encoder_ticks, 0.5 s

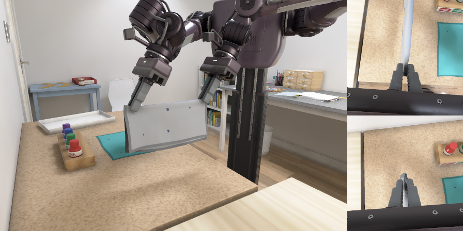R joints 68 1 -33 48 -85 -81 137, 699 -100 205, 44 -26 -86, -50 -86 0, 8. L joints 102 30 -103 111 -60 -16 139, 516 9 205, 43 -26 -86, -51 -86 1, 9. Torso joints 728. Base. Camera 1135 269 335, -83 -49 -27, -51 86 0
2820,2061,1668,2591,1076,1122,3601,8,3213,2385,882,3310,1361,1871,3625,9,728,0,0,2048

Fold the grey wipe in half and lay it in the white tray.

2819,2063,1670,2593,1074,1122,3603,6,3214,2383,882,3311,1359,1871,3627,4,728,-30,-86,2041
